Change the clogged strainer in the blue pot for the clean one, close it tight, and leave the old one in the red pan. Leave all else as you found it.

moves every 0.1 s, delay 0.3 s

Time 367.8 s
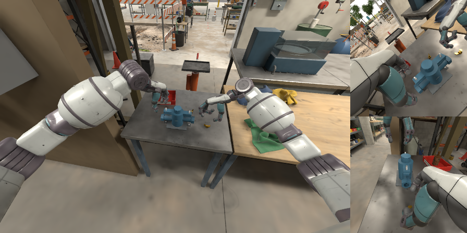C546 R546639381476587457411498545033t524521638i524595640m509554592e620613293 L472611383500600501457501410062t521483653i533401655m509401655e372588287 E488545

R500505500 L451496489e471491470
L459497490
L470496492
L484499496
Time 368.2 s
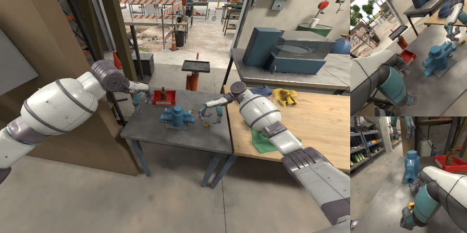C546 R546645381477581447405494532033t524521638i524595640m509554592e614613298 L451609378500600501457501410062t521483653i533401655m509401655e359584274 E488545

L494499500
hold
hold
hold
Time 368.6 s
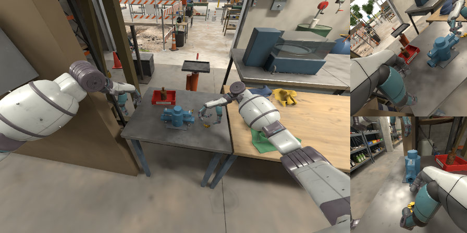C546 R546645381477582447405494532033t524521638i524595640m509554592e614613298 L440608376500600501457501410062t521483653i533401655m509401655e354583269 E488545

hold
R500509501
R501518501
R501523501
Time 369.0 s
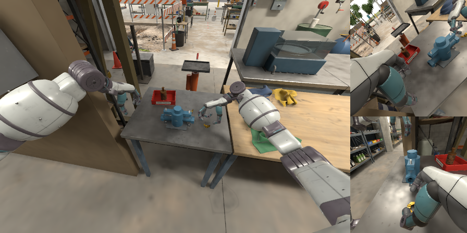C546 R546645381478582447405495532033t524521638i524595640m509554592e614613298 L440608376500600500457500410062t521483653i533401655m509401655e354583269 E488545

R501518501
R500511501
hold
hold
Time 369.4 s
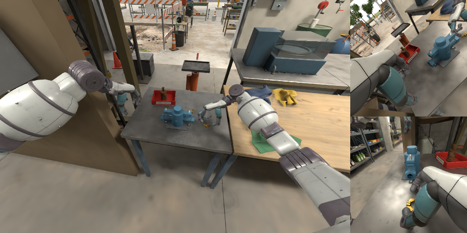C546 R546652381477581447405495532033t524521638i524595640m509554592e612615298 L440609376500600500457500410062t521483653i533401655m509401655e354583269 E488545

hold
R500501500
R500502500
R500504500
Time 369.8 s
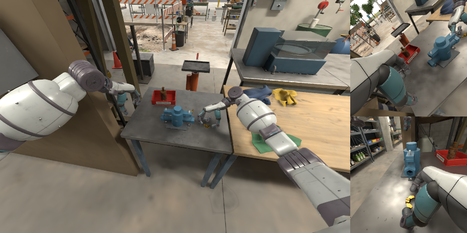C546 R546654381477582447405495532033t524521638i524595640m509554592e612615298 L440608376500600500457500410062t521483653i533401655m509401655e354583269 E488545

R500504500
R500505500
R500505500
R500505500
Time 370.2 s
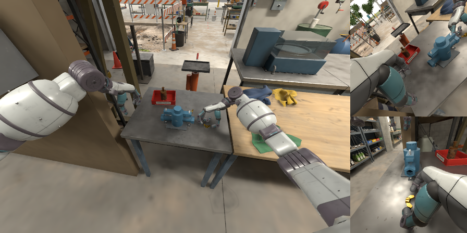C546 R546655381478582447405495532033t524521638i524595640m509554592e611616298 L440608376500600500457500410062t521483653i533401655m509401655e354583269 E488545

R500500500t499500500
hold
hold
hold
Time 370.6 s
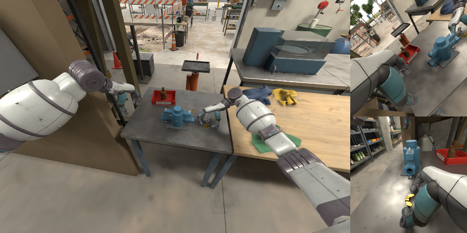C546 R546656382478582447405495532033t525521637i524595640m509554592e611616298 L440608376500600500457500410062t521483653i533401655m509401655e354583269 E488545

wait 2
R500499500t500502496i500498496
Rt500505496i501495496
hold
Ri501496499
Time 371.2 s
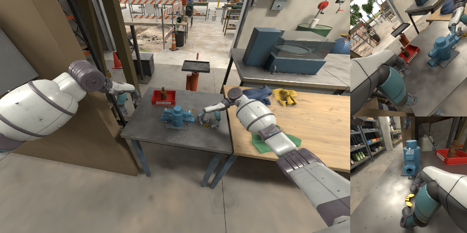C546 R546656381478582447405495532032t524522637i524594639m509554592e611616298 L440608376500600500457500410062t521483653i533401655m509401655e354583269 E488545

Rt500502499i500497499
Ri501494500
Rt501502500
Rt501504500i501495500
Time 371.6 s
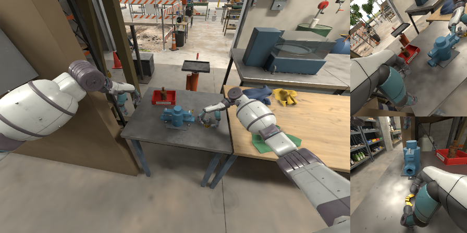C546 R546655381478582447405495532025t524526633i525589635m509554592e611616298 L440608376500600500457500410062t521483653i533401655m509401655e354583269 E488545

Rt500504500i500495500
Rt500504500i500495500
Rt500500499i500498499
Rt500502499i501496498m500500498
